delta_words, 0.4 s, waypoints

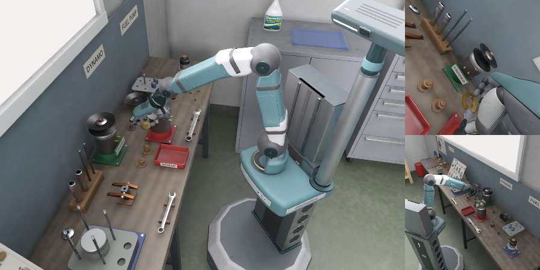R -223 858 967, 1 98 18, -100 0 3, 21, tips 16 22 106, 17 71 108, 6 44 67. Base. Camera 986, 1 68 73, 100 -1 0

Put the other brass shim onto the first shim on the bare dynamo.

R right 31 up 77 away 65 tipnear 8 cw 19 tipleft 2 close 15t500503499i500496499m500500500 B500500500
